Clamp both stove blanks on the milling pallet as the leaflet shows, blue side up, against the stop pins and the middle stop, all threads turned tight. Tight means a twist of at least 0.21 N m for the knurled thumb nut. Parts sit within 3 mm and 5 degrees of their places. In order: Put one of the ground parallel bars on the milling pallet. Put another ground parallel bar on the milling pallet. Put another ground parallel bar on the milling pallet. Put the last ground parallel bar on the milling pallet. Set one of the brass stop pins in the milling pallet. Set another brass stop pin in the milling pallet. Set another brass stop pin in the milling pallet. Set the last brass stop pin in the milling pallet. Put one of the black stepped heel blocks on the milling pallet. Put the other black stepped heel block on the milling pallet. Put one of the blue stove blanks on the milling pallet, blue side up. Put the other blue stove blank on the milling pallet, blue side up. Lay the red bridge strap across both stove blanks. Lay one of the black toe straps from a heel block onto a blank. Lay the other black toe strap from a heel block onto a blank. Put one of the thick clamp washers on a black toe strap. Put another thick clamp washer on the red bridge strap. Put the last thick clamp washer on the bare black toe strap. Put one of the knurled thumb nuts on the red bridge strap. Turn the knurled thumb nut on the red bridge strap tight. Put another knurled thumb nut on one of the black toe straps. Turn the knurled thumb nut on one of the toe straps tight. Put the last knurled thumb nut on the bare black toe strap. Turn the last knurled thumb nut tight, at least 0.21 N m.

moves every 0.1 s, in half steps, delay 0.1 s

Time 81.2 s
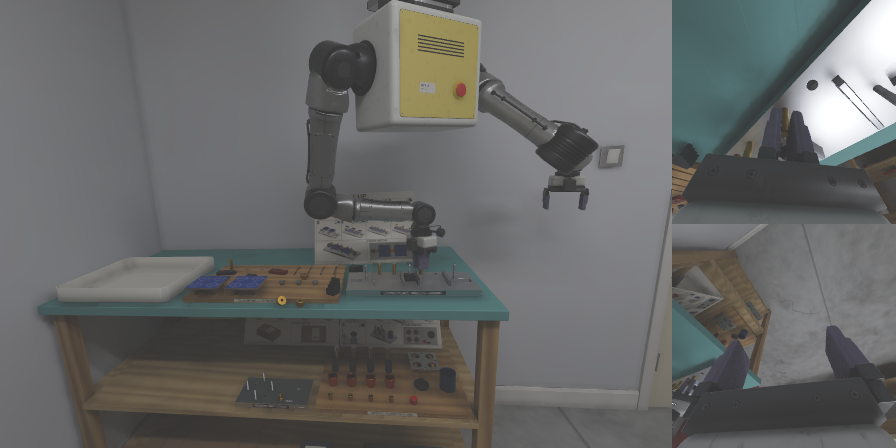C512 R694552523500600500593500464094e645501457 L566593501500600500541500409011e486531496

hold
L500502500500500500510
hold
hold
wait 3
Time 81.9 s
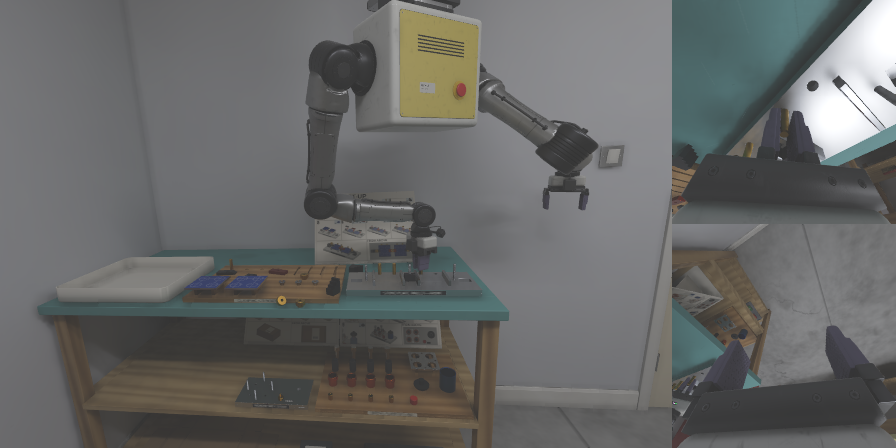C512 R694552523500600500593500464094e645501457 L566593501500600500541500409017e486531496

L500496500
L500478500
L497460501
L478448504500502500500e472488517
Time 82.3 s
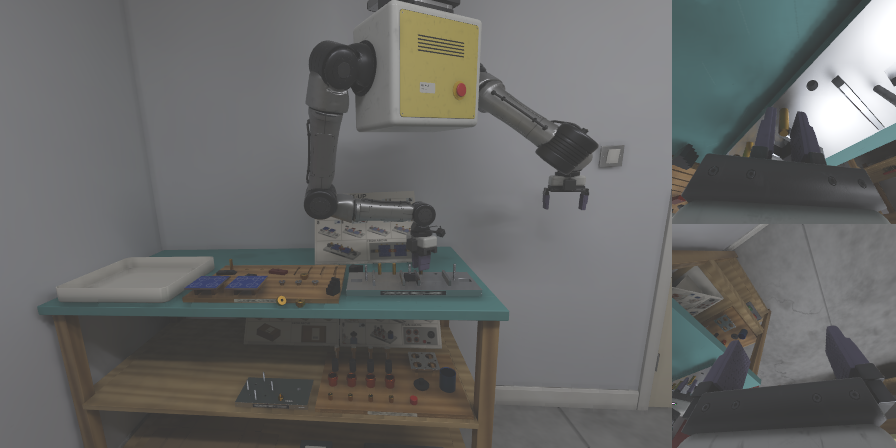C512 R694552523500600500593500464094e645501457 L566592501500600500541500409021e486531496

L452450511500504500507
L413468519500508500500
L383490523500510500500
L364502527500510500500
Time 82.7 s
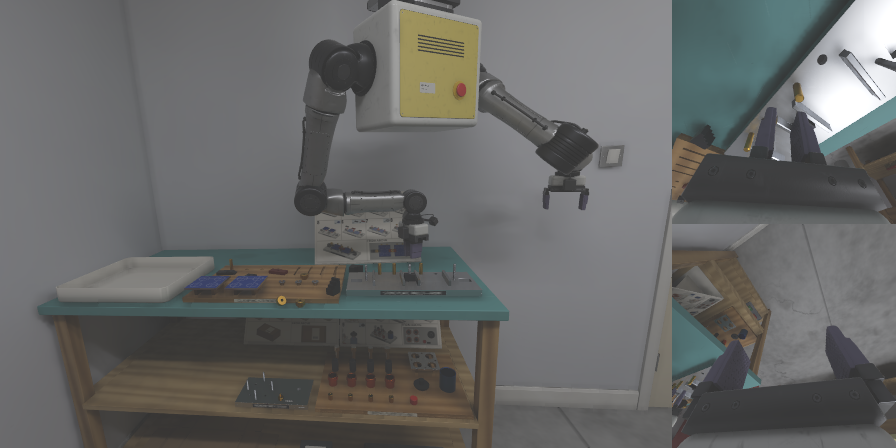C512 R695552523500600500593500464094e645501457 L557582503500600500539500408021e475527499

L363502528500512500500e379440498
L366502528499512502500e385434495
L366502528500512500500e392428488
L365502525500512500500
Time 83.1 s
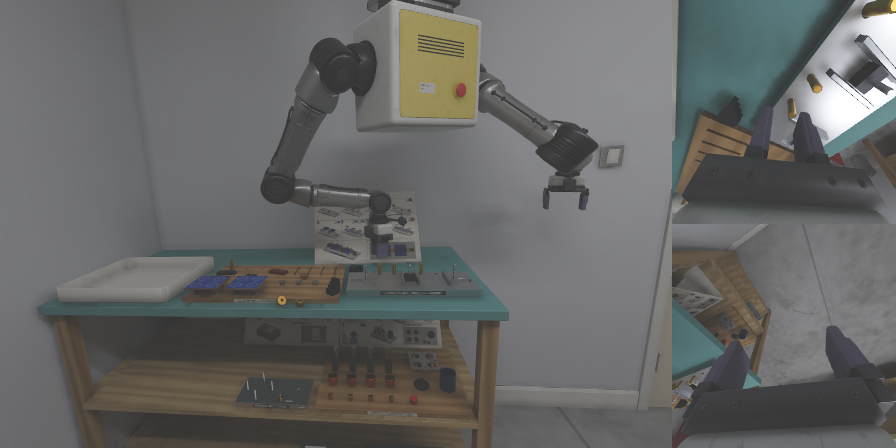C512 R694552523500600500593500464094e645501457 L529583509500600500531500405028e451516498

L365500525500512500500
L366500528499512502500
L366502528500510500500
L364502527500510500500
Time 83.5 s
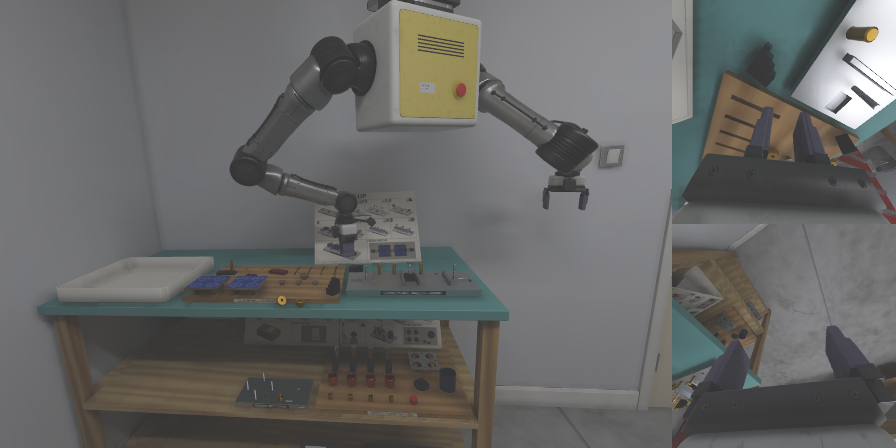C512 R694552523500600500593500464094e645501458 L502583515500600500523500403028e431501493

L365502525500512500500
L366500528500512500500e454430479
L366500528500512500500
L364500527500512500500
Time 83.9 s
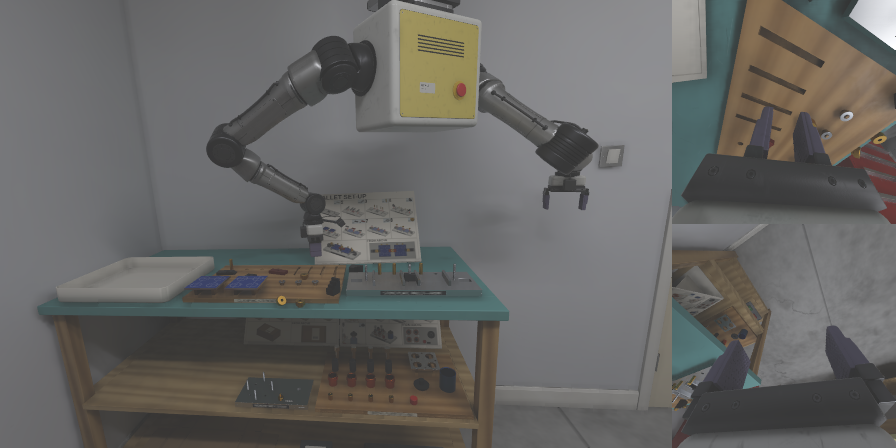C512 R694552523500600500593500464094e645501458 L474583520500600500515500401028e419486487

L365502525499512502500
L366502528499510502500e482468476
L366502528500512500500e487476479
L365500525500512500500
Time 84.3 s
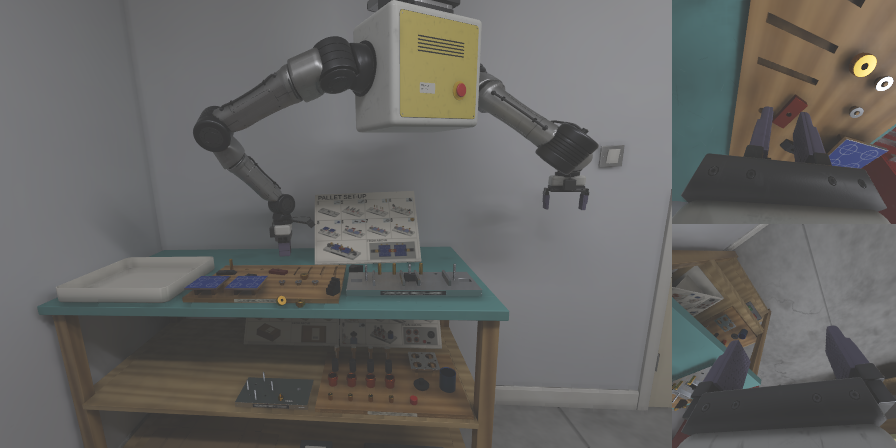C512 R694552523500600500593500464094e645501457 L446583526500600500507500400028e414476483

L366500528500512500500
L365500529500512500500
L368502527502512501500
L377502526502512501500
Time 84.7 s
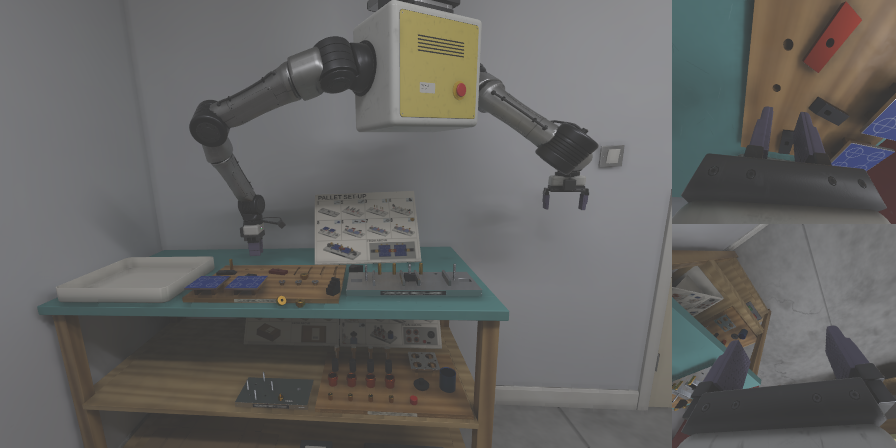C512 R694552523500600500593500464094e645501457 L418584532501600499499499400028e413473482

L392504521500510500500
L428516514500508500500
L462528506
L490524501499502502500
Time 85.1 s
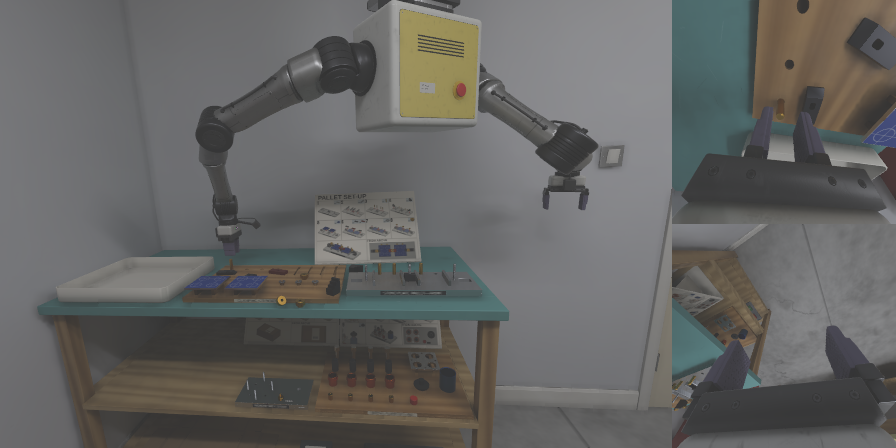C512 R694552523500600500593500464094e645501457 L396585536501600500492500400028e415477485

hold
hold
hold
hold
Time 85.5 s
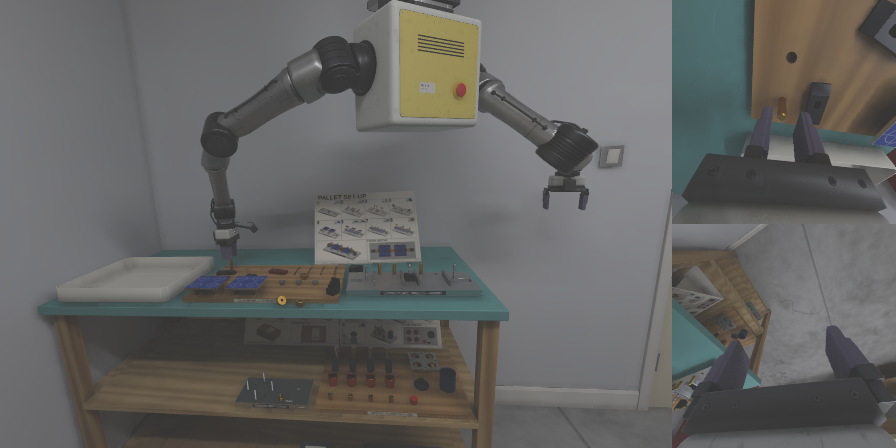C512 R694552523500600500593500464094e645501457 L395587536500600500491500400028e417480487

hold
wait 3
L501512503
L501524506
L501532506
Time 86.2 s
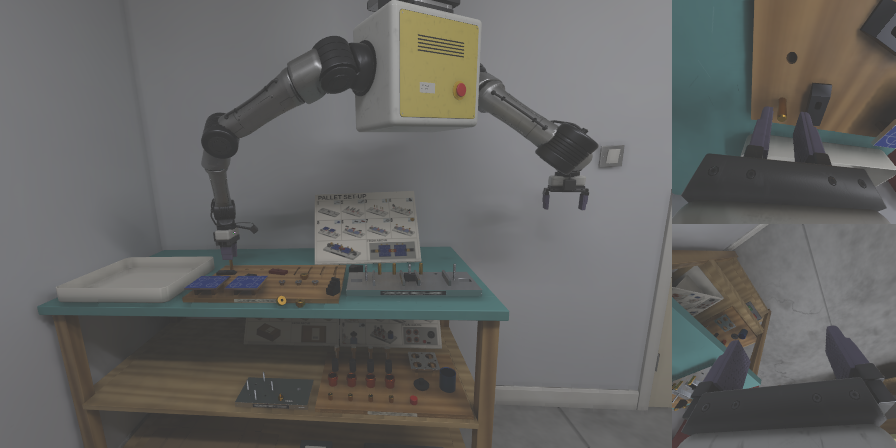C512 R694552523500600500593500464094e645501457 L395589537500600500491500400028e417481487

L501528503500502500472
L500520500
L500510500
hold
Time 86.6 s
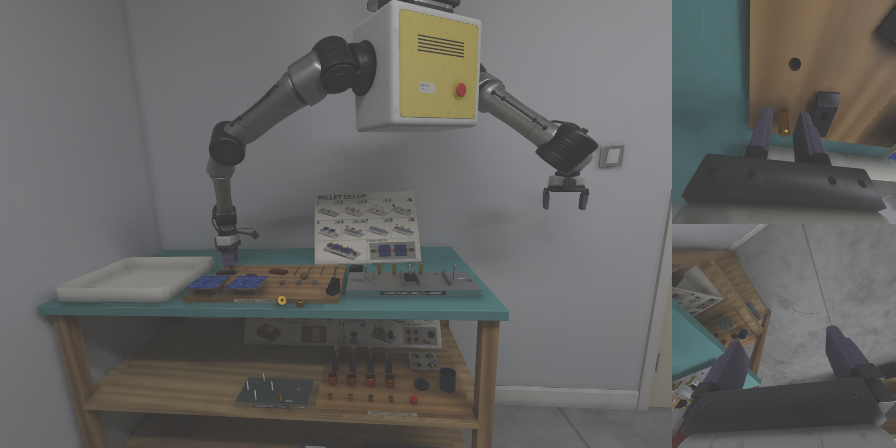C512 R694552523500600500593500464094e645501457 L395594537500600500490500400027e421486490

hold
hold
hold
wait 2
L500480500
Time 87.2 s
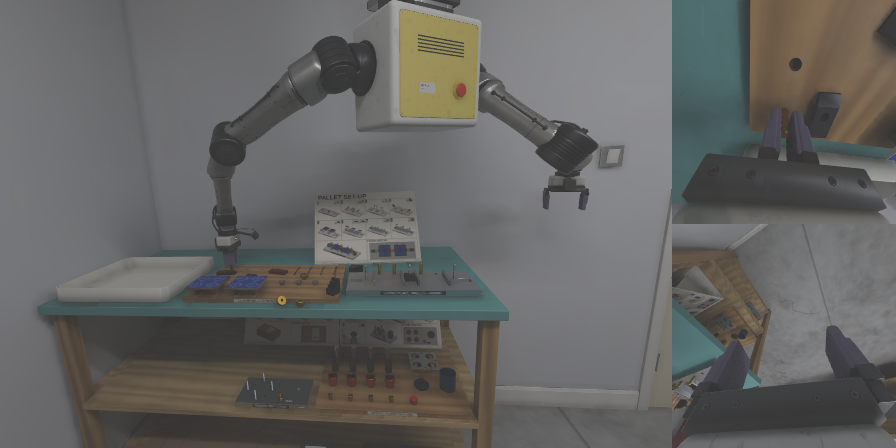C512 R694552523500600500593500464094e645501457 L395594537500600500490500400011e421487490

L506460499e475456488
L528442495500502500500
L558440489500504500500
L595458480501508498500
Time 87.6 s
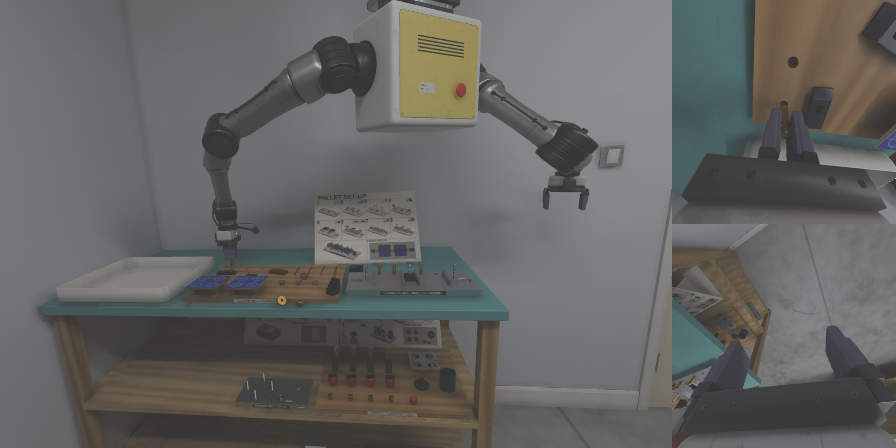C512 R694552523500600500593500464094e645501457 L397587537500600500490500401011e416479487

L619482477499510497500
L633496474498510499500e494496477
L632496476500510500500
L630496474500510500500
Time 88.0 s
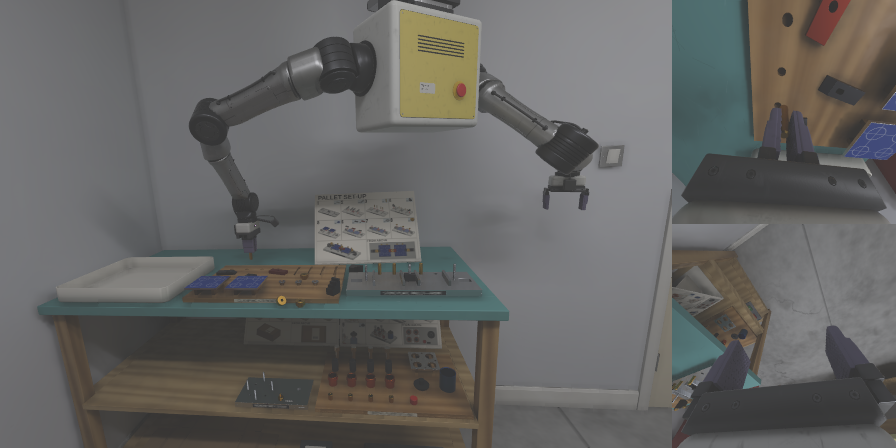C512 R694552523500600500593500464094e645501457 L419582532500600500484500401011e412472481

L632496476499510497500
L634496477499512497500
L632494476500512500500
L630494474500510500500
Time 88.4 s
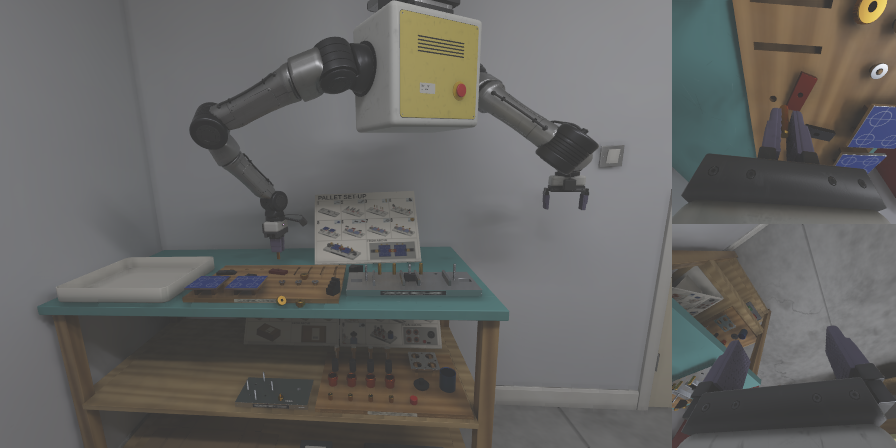C512 R694552523500600500593500464094e645501457 L446581527500600500476500403011e413475481

L630496474500510500500
L629496473500510500500
L629496476500510500500
L629496476498510499500e545554547
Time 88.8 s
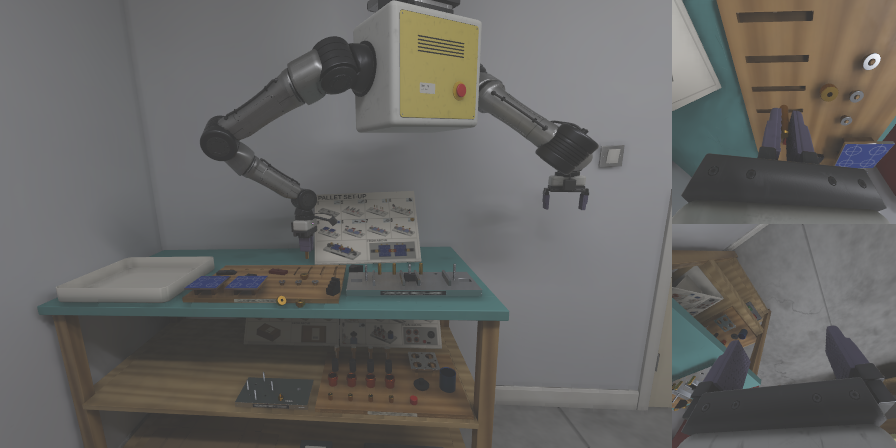C512 R694552523500600500593500464094e645501457 L473579522500600500469500405011e418484486

L631496477501512498500e554558553
L632496476501512498500
L632496473500510500500
L630494474498510499500
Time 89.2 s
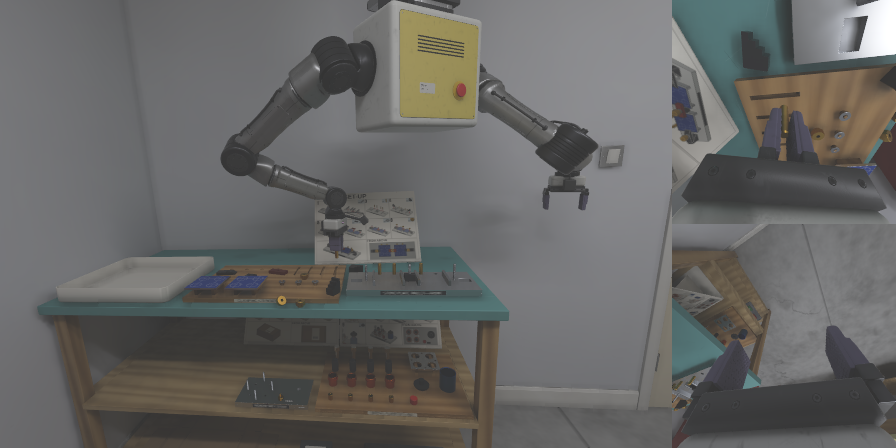C512 R694552523500600500593500464094e645501457 L500579517500600501462501408011e429496496

L630494474500512500500
L629494476500512500500
L630496474500510500500
L629496476500510500500
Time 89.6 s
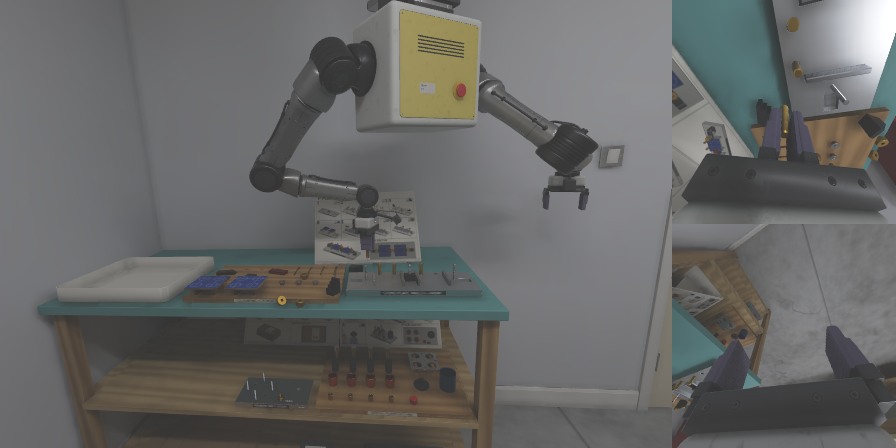C512 R694552523500600500593500464094e645501457 L526578511500600500455500411011e448510505

L630494474500510500500
L630494474500510500500e625540526
L630496474500510500500
L624500477500512500500
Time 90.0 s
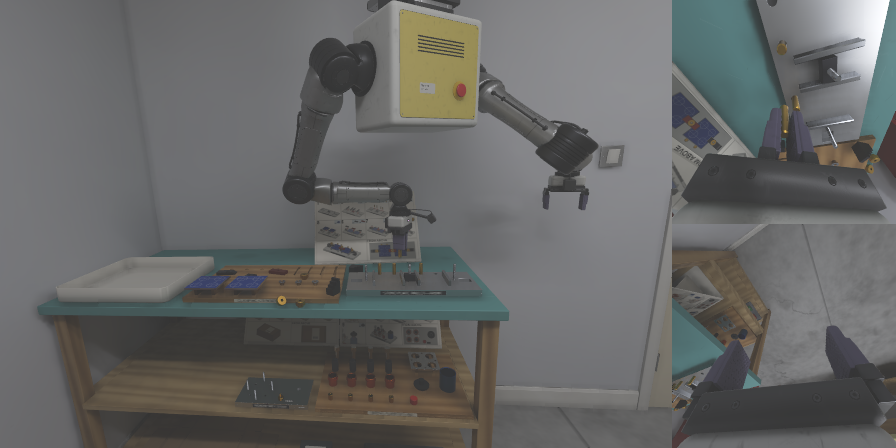C512 R694552523500600500593500464094e645501457 L553577506500600500449500414011e472521510

L611510478498510499500
L580534484499506497500
L548554489501504498500
L518556495
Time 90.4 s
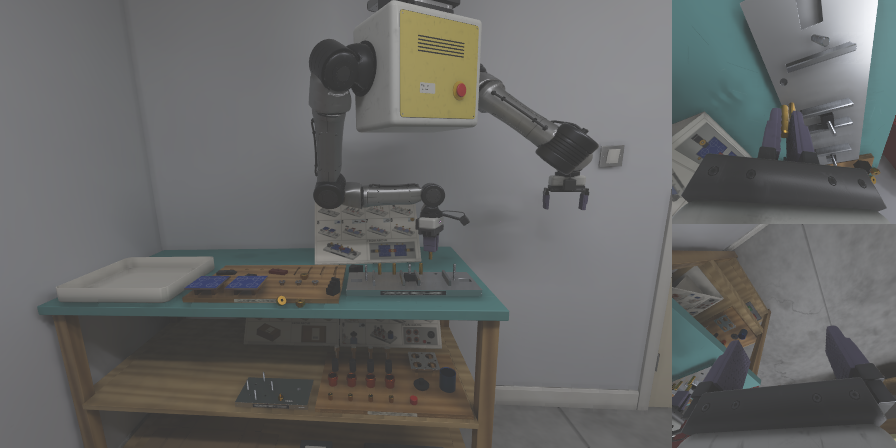C512 R695552523500600500593500464094e645501457 L576579502500600500443500418011e495525511

L506546499
L500526500
hold
hold
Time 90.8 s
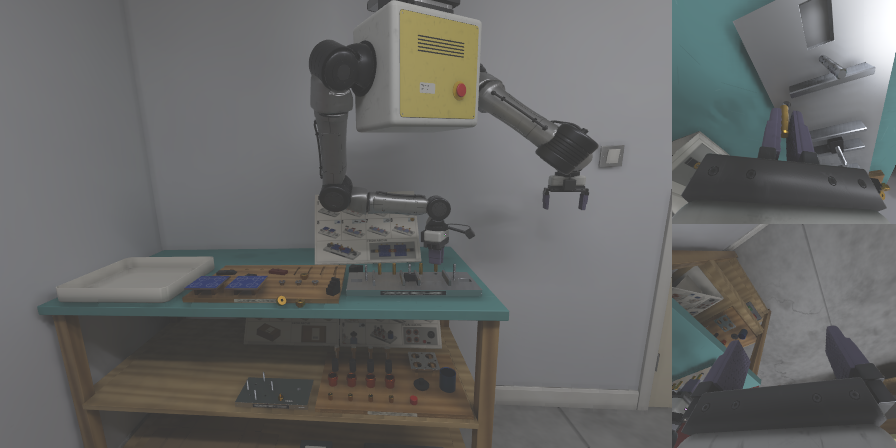C512 R694552523500600500593500464094e645501457 L578589501500600500442500418011e498527508

hold
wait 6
L499502497499500502500
L499502494
L501502496
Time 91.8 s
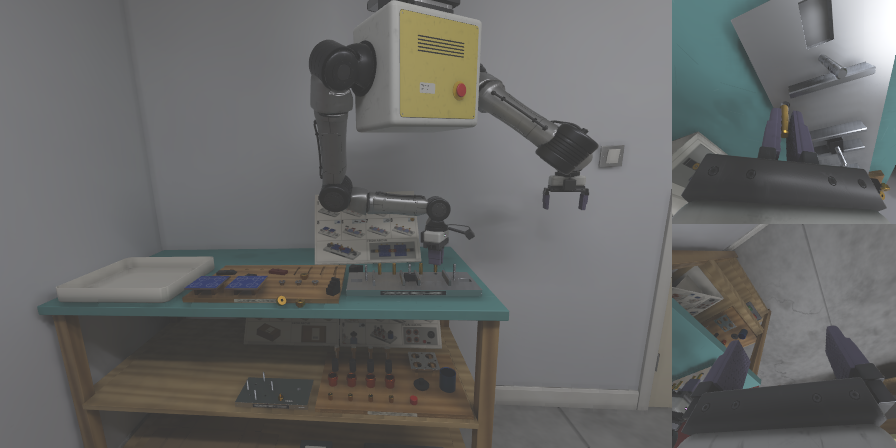C512 R694552523500600500593500464094e645501457 L578589501500600500442500418011e498527508

L498504499
L500508500
L500510500
L500508500
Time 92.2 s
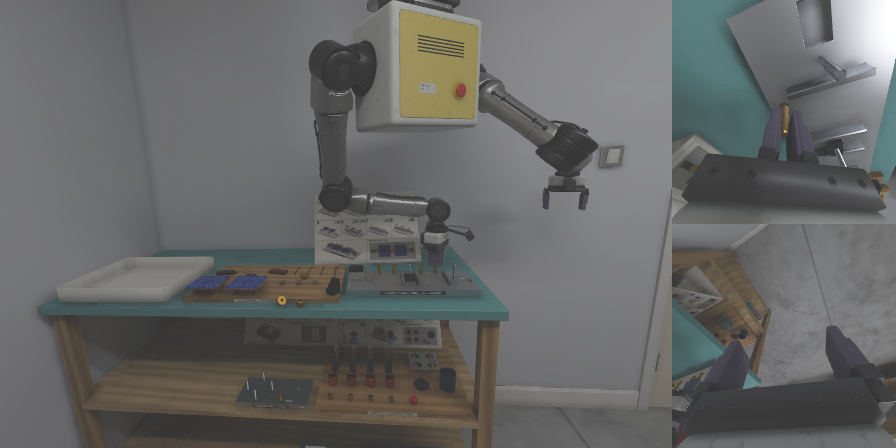C512 R694552523500600500593500464094e645501457 L578590500500600500442500418011e498527507

L500508500
L500510500
L500510500
L500510500
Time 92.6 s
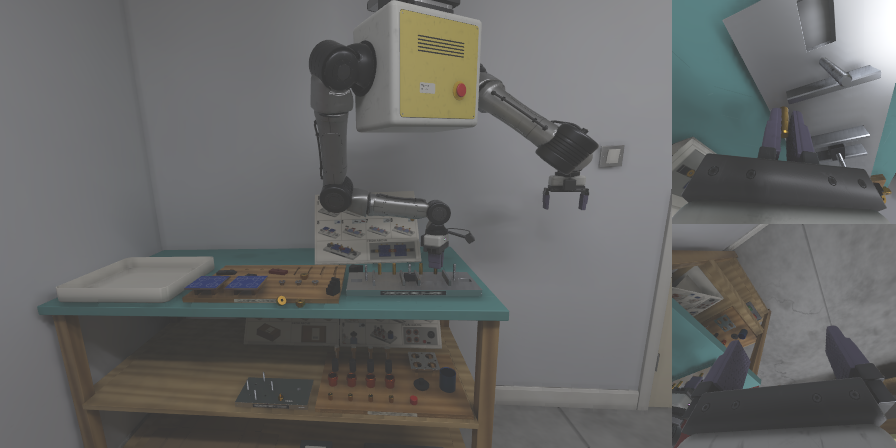C512 R694552523500600500593500464094e645501457 L578592500500600500442500418011e499528507

L500508500
hold
hold
L500502500500500500510
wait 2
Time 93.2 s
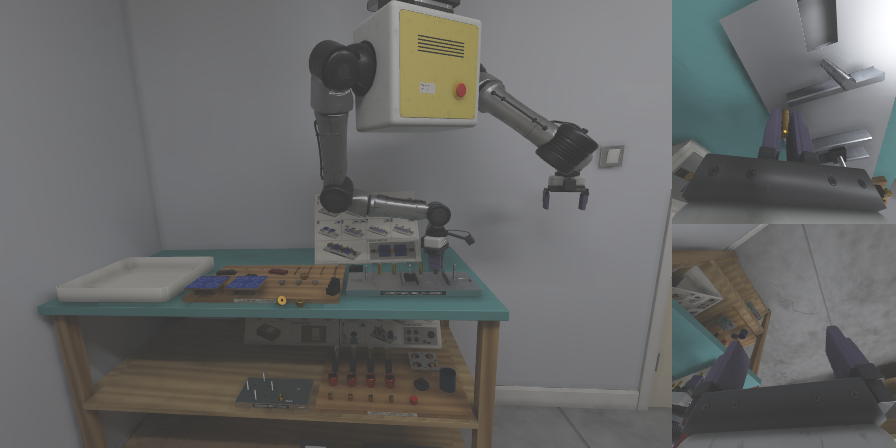C512 R694552523500600500593500464094e645501457 L578593500500600500442500418011e499528506

hold
hold
hold
L499490502
L499472502
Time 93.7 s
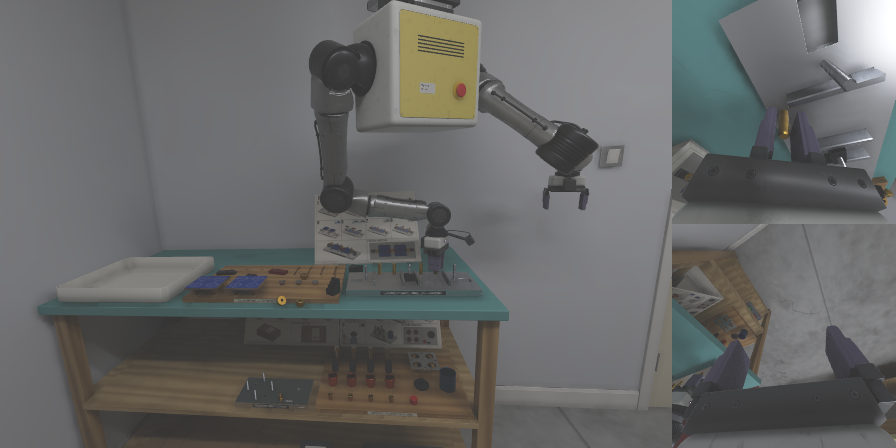C512 R694552523500600500593500464094e645501457 L578593500500600500442500418021e499528506

L496452499500498500500
L487438494500496500500
L461444486500482500521
L425466476500462500500
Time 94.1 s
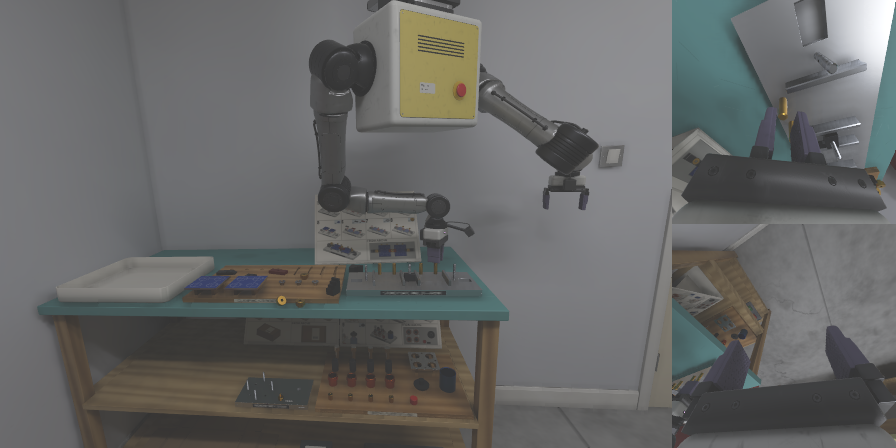C512 R694552523500600500593500464094e645501457 L577585500500600500444500417021e496527508

L394488465500444500500e393506447
L381500459500438500500
L380502460500438500500
L378502459499438502500
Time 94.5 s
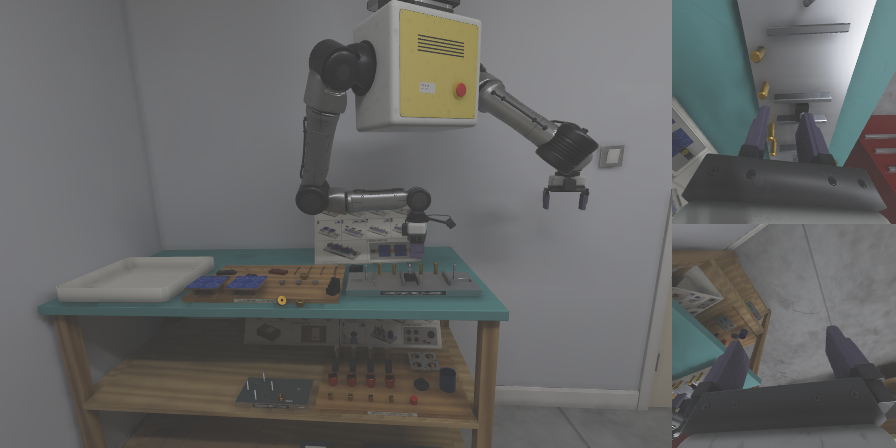C512 R694552523500600500593500464094e645501457 L558580494500600500474500403039e477528499

L378502459499438502500
L378502459500438500500
L379502457500438500500e391450400
L380502460500440500500e399438403
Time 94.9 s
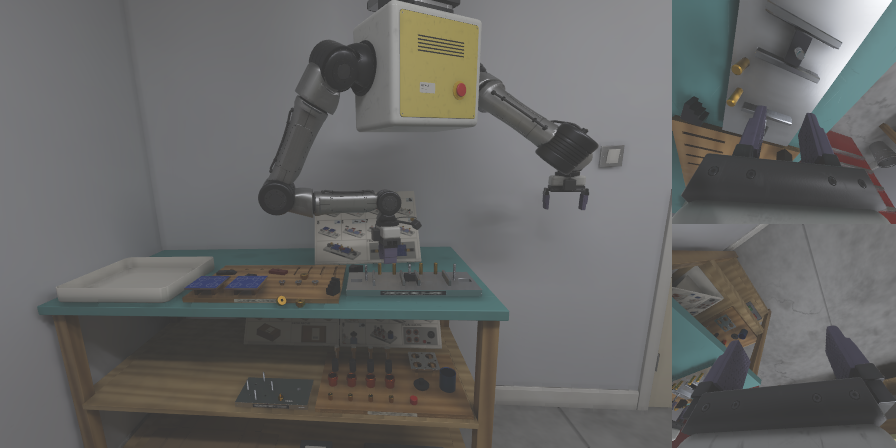C512 R694552523500600500593500464094e645501457 L533580486500600500518500402042e452523479

L379502462500440500500e408428400
L380502460500440500500e417420398
L387506460500442500500e432420408
L400512466500448500500e449428425
